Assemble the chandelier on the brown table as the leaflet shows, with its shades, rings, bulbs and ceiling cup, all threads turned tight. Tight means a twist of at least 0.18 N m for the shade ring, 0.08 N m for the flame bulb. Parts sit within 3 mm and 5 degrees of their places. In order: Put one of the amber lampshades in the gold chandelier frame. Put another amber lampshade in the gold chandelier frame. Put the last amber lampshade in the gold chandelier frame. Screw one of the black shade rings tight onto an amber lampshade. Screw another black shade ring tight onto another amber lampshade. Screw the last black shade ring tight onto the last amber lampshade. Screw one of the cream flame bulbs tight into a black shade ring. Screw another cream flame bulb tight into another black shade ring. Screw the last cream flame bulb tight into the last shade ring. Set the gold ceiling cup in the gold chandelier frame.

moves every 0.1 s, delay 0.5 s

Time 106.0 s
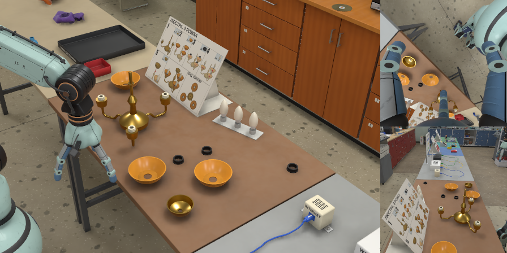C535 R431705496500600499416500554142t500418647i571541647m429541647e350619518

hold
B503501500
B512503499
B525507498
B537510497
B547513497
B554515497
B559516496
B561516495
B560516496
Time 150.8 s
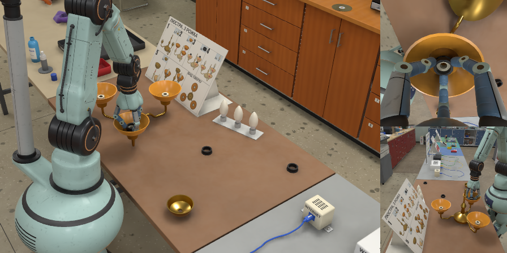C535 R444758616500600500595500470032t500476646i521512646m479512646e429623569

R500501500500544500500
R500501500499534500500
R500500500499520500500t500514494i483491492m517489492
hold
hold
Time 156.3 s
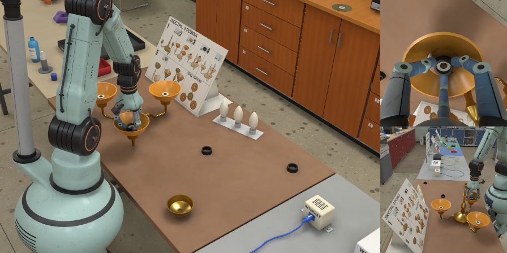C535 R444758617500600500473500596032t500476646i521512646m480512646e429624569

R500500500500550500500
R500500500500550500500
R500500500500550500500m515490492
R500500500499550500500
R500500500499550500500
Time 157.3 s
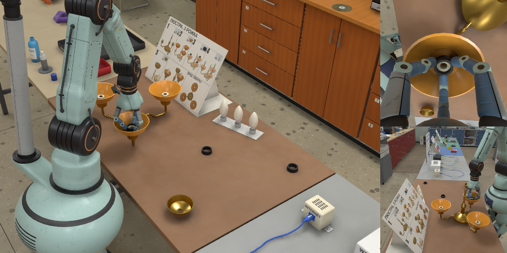C535 R444758616500600500600500504032t500476646i521512646m479512646e429624569

R500500500500550500500
R500500500500549500500
R500500500500542500500
R500500500500534500500
R500500500500521500500
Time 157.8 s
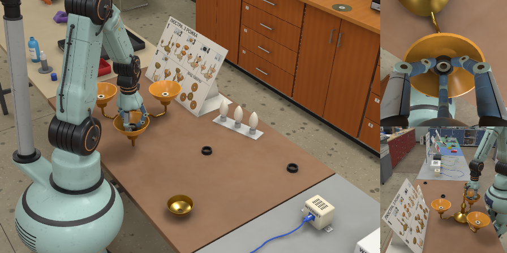C535 R444758616500600500562500421032t500476646i521512646m479512646e429624569

Rt500510496i487493494m513492494
Rt500508497i489494495m511493495
hold
Rt500506497i492496496m508495496
R500500500500498500500t500502499i497498499m503498499
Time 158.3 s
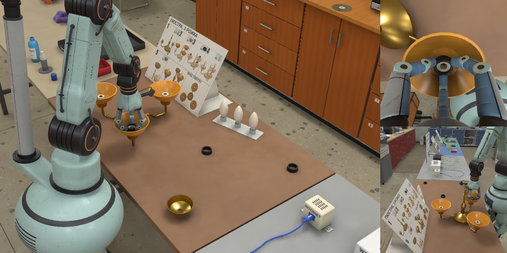C535 R444758616500600500496500400032t500476646i521512646m479512646e429624569

R500500500500495500500t500499500i501500500m499500500
R500500500500492500500t500497500i503501500m498502500
R500500500500488500500t500496500i504502500m496503500
R500500500500477500500
R500500500500466500500m497502500
R500500500500456500500t500499500i502501500
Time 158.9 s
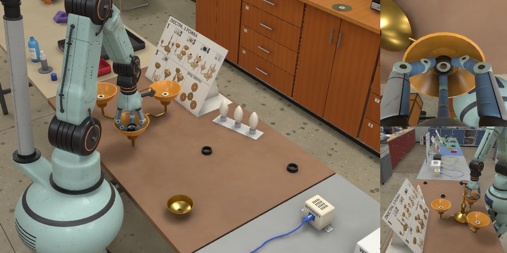C535 R444758616500600500500500400035t500474646i522513646m478512647e429624569

R500500500500449500500i501501500
R500500500500446500500t500499500
R500500500500447500500
R500500500500446501500
R500500500500445501500
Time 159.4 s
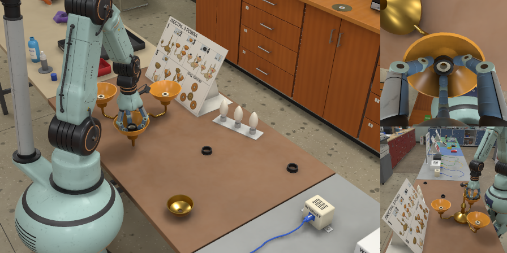C535 R444758616500600500549500413044t500470646i526514646m474515647e429624569

R500500500500446500500
R500500500500446500500t500500501
R500500500500445500500
R501500500500445500500
R500499500500445500500
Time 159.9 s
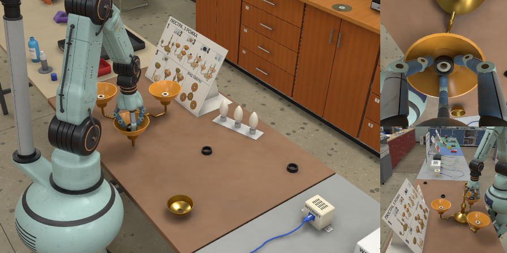C535 R444758616500600500600500497045t500469646i526515646m473515647e429624569

R500499501500446500500
R500500500500445501500
R500501500500446501500
R500500500500446500500
R500500500500445500500
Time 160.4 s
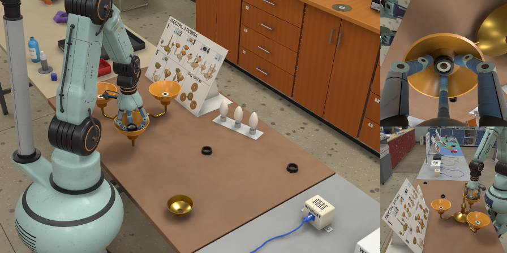C535 R444758616500600500555500584045t500469647i526515646m473515647e429624569

R500500500500447500500
R500500500500446500500
R500500500500446500500
R500500500500448500500
R500500500500455500500
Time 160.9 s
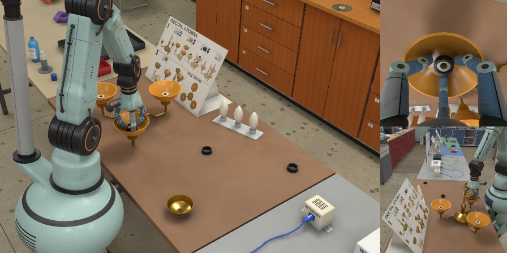C535 R444758616500600500456500590045t500469647i526515646m473515647e429624569

R500500500500465500500
R500500500500480500500
hold
hold
R500500500500502500500t500507500i495497500m505497500
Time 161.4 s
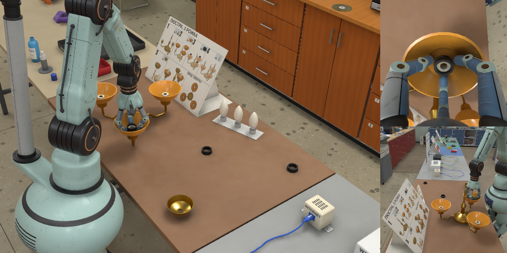C535 R444758616500600500400500508045t500469647i526515646m473515647e429624569

R500500500500505500500t500513500i490494500m510494500
R500500500500507500500t500509500i490494500m510494500
R500500500500509500500t500501499i500501500m502499500
R500500500500518500500t500507496i493496496m507496496
R500501500500529500500t500513494i486492493m513492493
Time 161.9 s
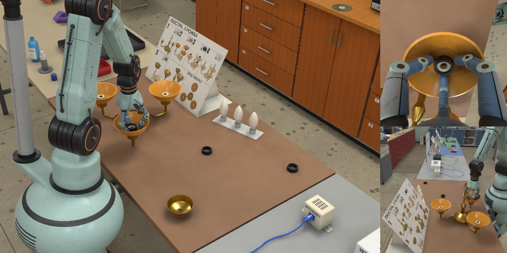C535 R444758616500600500400500498043t500471647i526515646m474515647e429624569

R500500500500540500500t500517493i481489490m518489490
R500500500500547500500i481490491
R499500500500549500500
R499500500500550500500
R500500500500551500500
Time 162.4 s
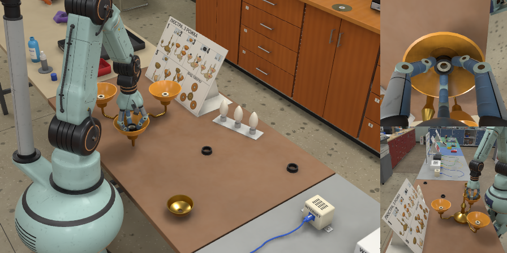C535 R444758617500600500406500535032t500476647i522512647m479513647e429624569

R500500500500551500500
R500500501500551500500
R500500501500550500500
R500500501500551500500
R500500501500550500500i481491491m516488491
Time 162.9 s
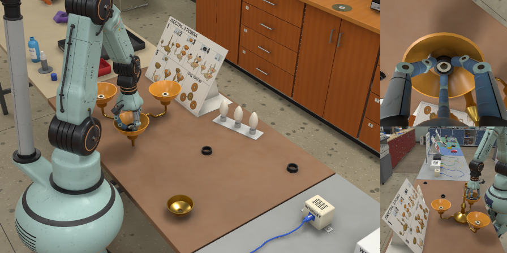C535 R444758616500600500463500593032t500477647i522512646m480513646e429624569

R500500501500550499500
R501500501500550499500
R501500500500550500500
R501500500500550500500
R500500500500550500500
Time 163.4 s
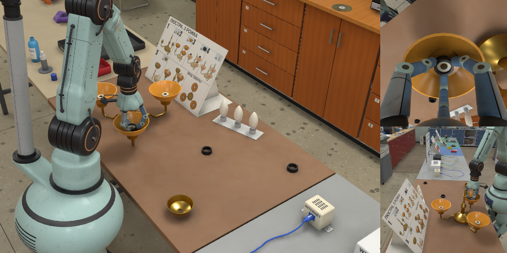C535 R444758616500600500554500584032t500477647i521512646m479512646e429624569

R500500500500550500500
R500500500500551500500
R500500500500550500500
R500500500500550500500i483489491
R500500500499550500500
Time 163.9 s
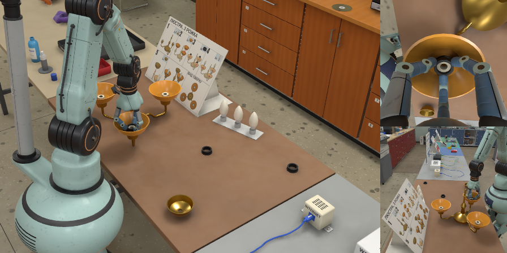C535 R444758617500600500600500495032t500477647i521513646m479512646e429624569

R500500500499551500500
R500500500500550499500
R500500499500543499500
R500500500500535500500
R500500500500520500500
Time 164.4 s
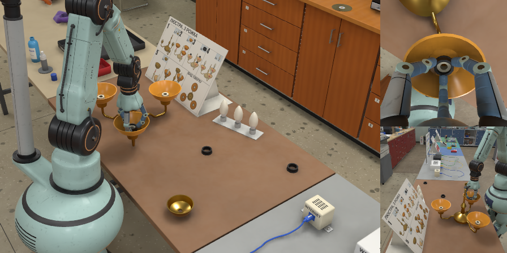C535 R444759617500600500562500422032t500477647i521512646m479512646e429624570

hold
hold
hold
R500500500499498500500t500508497i491495496m509494496
R500500500499495500500t500499500i499500500m501500500
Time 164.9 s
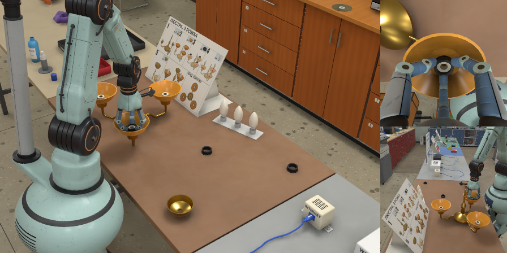C535 R444759617500600500497500400032t500477647i521512646m479512646e429624569

R500500499500492501500t500498500i502501500m498501500
R500500499500489501500t500496500i504501500m497502500
R500500500500478500500t500494500i506503500m495503500
R500500500500465500500t500494499i504502500m496503500
R500500500500455500500t500497500m498502500
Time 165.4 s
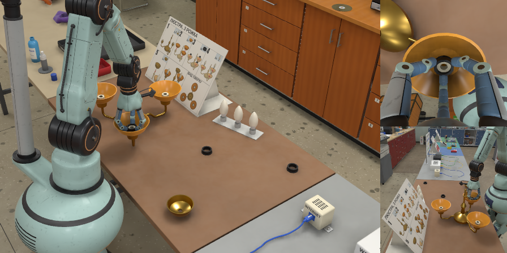C535 R444759617500600500500500400033t500476647i522513646m478512647e429624570

R500500500501449500500
R500500500501447500500
R500500500500446500500
R500500500500445500500
R500500500500445500500
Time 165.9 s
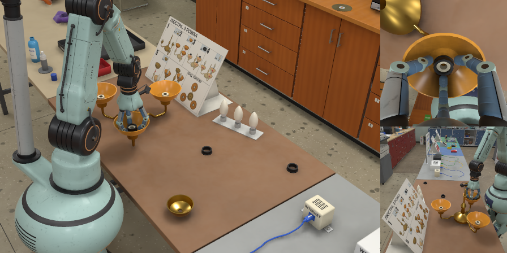C535 R444759616500600500550500413046t500468647i527515646m473515647e429624570

R500500500500446500500
R500500500500446501500
R500500500500446501500
R500500501500446500500
R500500501500446500500
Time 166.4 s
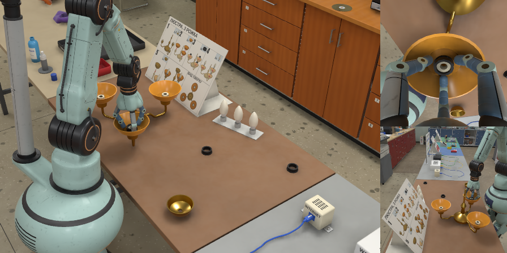C535 R444759616500600500600500497046t500469647i527515646m473516647e429624569

R500500500500445500500
R500500500500446500500
R500500500500446500500
R500500500500445500500
R500500500500445500500
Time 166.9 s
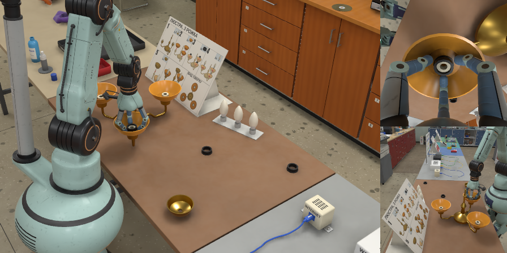C535 R444759617500600500554500584046t500469647i527515646m473516647e429624570

R500499500500446500500
R500500500500447500500
R500500500500445500500
R500500500500447500500
R500500500500455500500
